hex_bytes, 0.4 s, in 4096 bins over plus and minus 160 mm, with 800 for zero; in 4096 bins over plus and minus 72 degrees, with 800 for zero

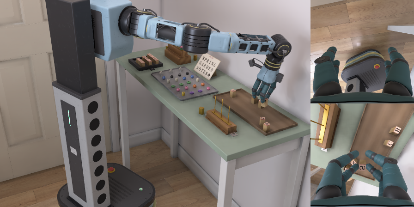R 404 698 1362, -15 98 13, 65 0 76, 13, tips 19 -15 131, 19 15 131, -19 16 131, -19 -16 131. L -451 1161 1969, 0 100 0, 96 0 30, 112, tips 19 66 131, 19 -66 131, -19 -66 131, -19 66 131. Base. Camera 1626, -1 47 88, 100 1 0

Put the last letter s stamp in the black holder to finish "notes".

DA78DC91D7EE80684BE088008008008008008008007F27FF80080F7FE800800800800800800000800800800800800800800800800800800800800800800
